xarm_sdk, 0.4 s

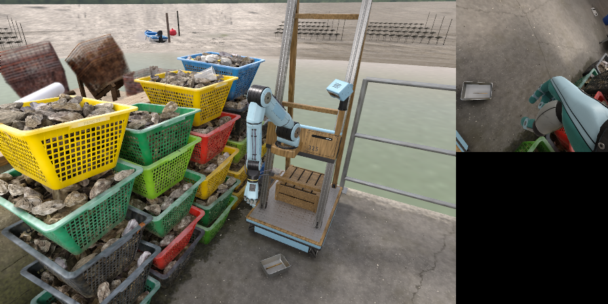R 636 -103 549, -28 -13 -95, 88 35 -31, 18, tips 15 24 125, 15 70 125, 6 44 74, -10 40 66, -21 39 60. Camera 1811 418 1556, -76 -45 -47, -51 86 -1
arm.set_servo_cartesian([636.3, -103.2, 549.4, -161.9, 1.2, 111.8])
arm.set_gripper_position(163)
arm.move_thumb(14.8, 23.6, 124.5)
arm.move_index(15.4, 70.1, 125.4)
arm.move_middle(6.4, 44.0, 73.9)
arm.move_ring(-9.9, 40.4, 65.9)
arm.move_little(-21.3, 38.8, 59.6)

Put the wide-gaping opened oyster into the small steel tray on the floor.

arm.set_servo_cartesian([635.6, -103.4, 595.8, -161.8, 1.2, 111.8])
arm.set_gripper_position(166)
arm.move_thumb(14.9, 23.3, 124.6)
arm.move_index(14.5, 70.3, 125.4)
arm.move_middle(6.4, 43.9, 73.3)
arm.move_little(-20.6, 38.9, 59.1)
